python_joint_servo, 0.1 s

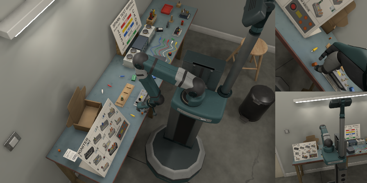R joints 87 68 139 -64 -10, 83 -311 44, -10 -1 -99, 18 -98 0, 12, tips 15 27 124, 15 66 125, 7 43 74. Torso joints 791. Base. Camera 932 32 1614, -52 -23 -82, -40 92 0
arm.servo_j([1.525, 1.190, 2.428, -1.125, -0.174])
arm.gripper.move(0.012)
arm.move_thumb(0.015, 0.027, 0.124)
arm.move_index(0.015, 0.066, 0.125)
arm.move_middle(0.007, 0.043, 0.074)
torso.move(0.791)
base.move(0.000, 0.000, 0.000)

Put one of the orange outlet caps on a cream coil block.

arm.servo_j([1.528, 1.243, 2.389, -1.140, -0.176])
